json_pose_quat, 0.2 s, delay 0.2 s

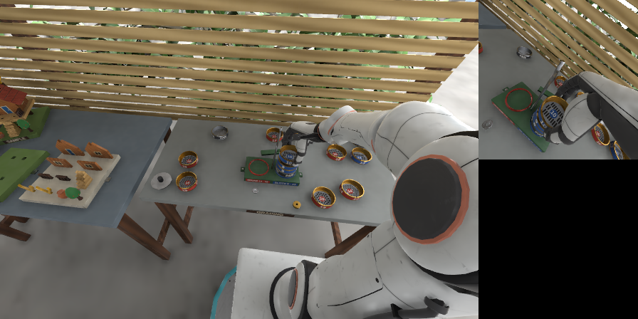R 554 16 152, -3 10 -99, 97 26 0, 84, tips 22 13 177, 34 117 178, 9 118 178, -15 61 79, -31 59 72. Base. Camera 17 166 736, 63 8 -77, 12 -99 0
{"arm": {"position": [0.554, 0.016, 0.152], "rotation": [0.041, -0.608, -0.792, -0.033], "gripper": 0.084, "thumb": [0.022, 0.013, 0.177], "index": [0.034, 0.117, 0.178], "middle": [0.009, 0.118, 0.178], "ring": [-0.015, 0.061, 0.079], "little": [-0.031, 0.059, 0.072]}, "base": [0.000, 0.000, 0.000]}

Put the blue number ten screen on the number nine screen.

{"arm": {"position": [0.554, 0.017, 0.150], "gripper": 0.069, "thumb": [0.024, 0.042, 0.174], "index": [0.033, 0.103, 0.177], "middle": [0.009, 0.103, 0.175]}}
